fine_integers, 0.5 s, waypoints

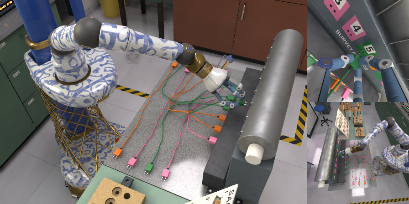R 701 337 968, 75 35 -56, 60 -70 37, 17, tips 0 -19 146, 8 5 142, -18 10 147. Base. Camera 1103 -331 1754, -55 40 -73, 64 77 -6
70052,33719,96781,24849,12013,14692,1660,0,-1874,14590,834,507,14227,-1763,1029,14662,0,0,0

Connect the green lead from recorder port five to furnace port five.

71213,34310,96815,24496,12448,14295,123,0,-1159,14282,770,469,14203,-1138,25,14243,0,-2,0
